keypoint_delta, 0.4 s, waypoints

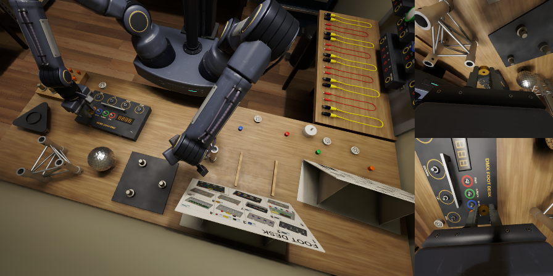R -490 760 450, 0 100 0, -32 0 -95, 24. L -89 668 246, -26 91 33, -78 0 -63, 24. Base. Camera 858, 3 92 40, 100 -3 0

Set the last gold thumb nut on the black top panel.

R434492508492501478508501523 L419524547516500513480500484 B500500500
